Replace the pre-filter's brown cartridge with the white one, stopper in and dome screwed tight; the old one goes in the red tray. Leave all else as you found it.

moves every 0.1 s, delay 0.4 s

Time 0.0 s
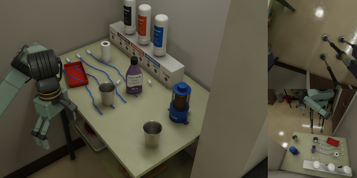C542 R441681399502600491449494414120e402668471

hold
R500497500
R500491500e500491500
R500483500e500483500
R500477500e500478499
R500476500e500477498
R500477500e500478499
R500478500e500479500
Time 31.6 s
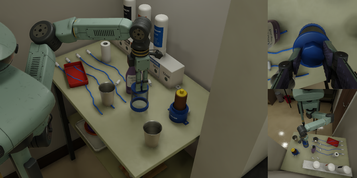C542 R504702478500600500528500404036e416656492

hold
hold
R501503501500501500518
R501501501
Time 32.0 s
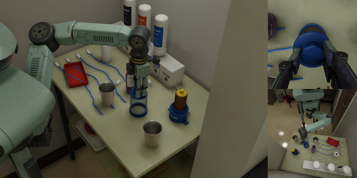C542 R503709478500600500538500408036e415658493

R501500500
R500498500500500500500
hold
hold
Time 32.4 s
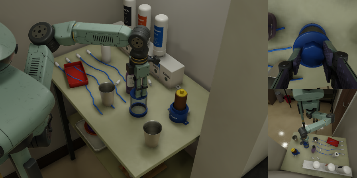C542 R503709478500600500538500407038e415658493

hold
hold
R500493500500496500500
R502486500500492500485e504499499
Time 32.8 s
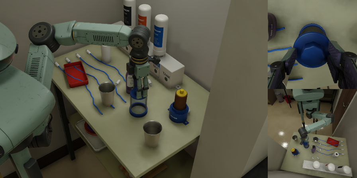C542 R503709479500600500538500407054e415658493

R510482498500491500500e514498499
R522482496500493501500
R536484493
R546488490500501500500
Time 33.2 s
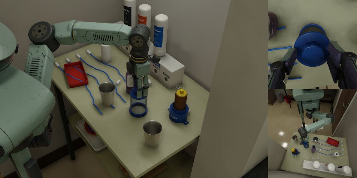C542 R503707479500600500542500409054e415657493

R551490490500503499500
R553490491500504499500
R552490490500504500500
R549493490501504500500
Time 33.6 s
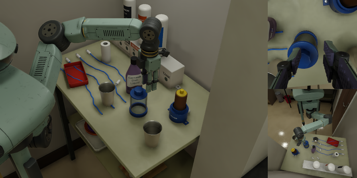C542 R515700476499600500549500413039e425655491

R538501493501503499500
R524511496
R512516499
R504517500500501499461
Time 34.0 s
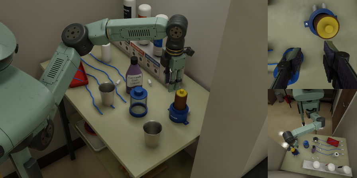C542 R537695472499600499544499410039e447654485

R500512500
R500508500
R500504500
hold
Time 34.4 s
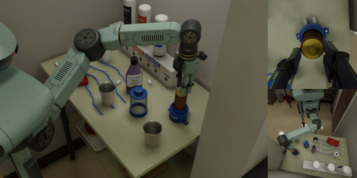C542 R546700471499600499542500409039e458657480

hold
hold
hold
hold
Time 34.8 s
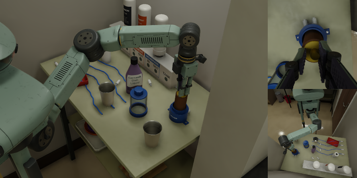C542 R546702471500600500541500409017e458658482

R500499500
R500496500
R500491500
R500486500
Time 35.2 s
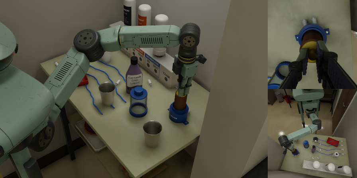C542 R546702471500600500541500409013e458658482

R500484500
R500484500
R500485500
R500487500
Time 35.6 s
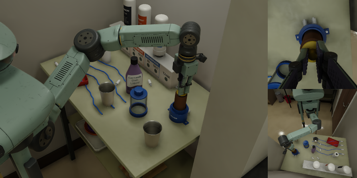C542 R546700471500600499541499409013e458658481

R500490500
R500494500
R501497500
hold
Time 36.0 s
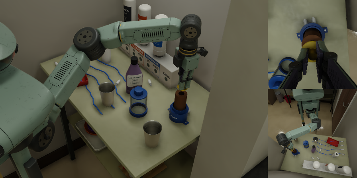C542 R546693471500600499541499409013e458655479

R500500500
hold
R499500501
R496498505500498500500
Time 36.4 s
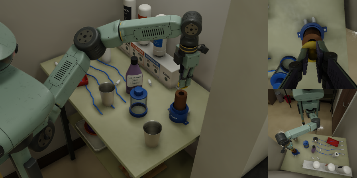C542 R546691471500600499541499409013e459654478

R491497510500497500500
R483494520500495500500
R475491530500493500500
R469489536500491500500
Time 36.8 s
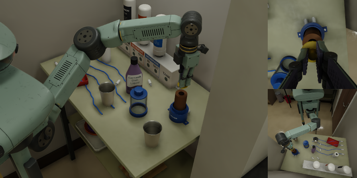C542 R546691471500600499542499409013e459654478

R467489539500490500500
R466488541501489500500
R466488540501490500500
R465488541501490500500
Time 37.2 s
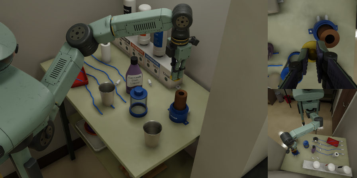C542 R537688481500600500549499413013e452652482

R466488541500490500500
R466488541500489500500
R466489540501489501500
R466490540501490500500
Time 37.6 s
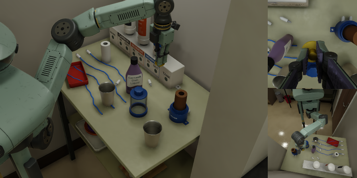C542 R522683498501600500562500422013e438650486

R466492540501490500500
R467496539501490500500
R467500539501490500500
R468504538500490500500
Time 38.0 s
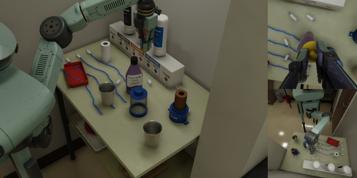C542 R508678515501600501574500432013e428649487

R468508539500489500500
R469513538501489500500
R470518536501490500500
R470522536501490500500
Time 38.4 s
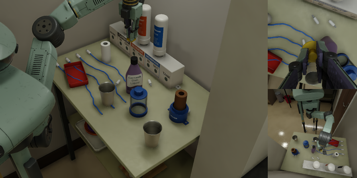C542 R494677532501600502583500444013e421649488

R469525536501490500500
R472526534501491500500
R476523529501492500500
R482518521501493501500
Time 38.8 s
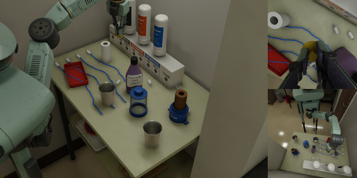C542 R480683548501600502590500457013e416652491

R489511513501496500500
R496504505
hold
hold
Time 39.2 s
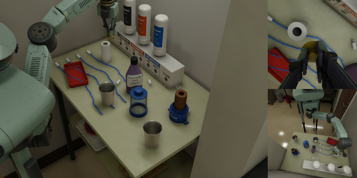C542 R469693561501600503595500470013e413658493

R500500500
hold
R500501501
R499503502
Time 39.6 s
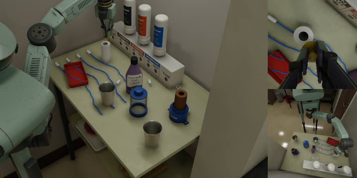C542 R467695564501600503596500472013e412659494

R496507505499500501500
R493511509498499501500
R493514511
R493516511499500501500
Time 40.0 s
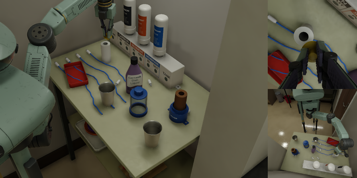C542 R467695564501600503596500472013e412660494

R494516508
R497514504499500500500
R498513502
R499513501
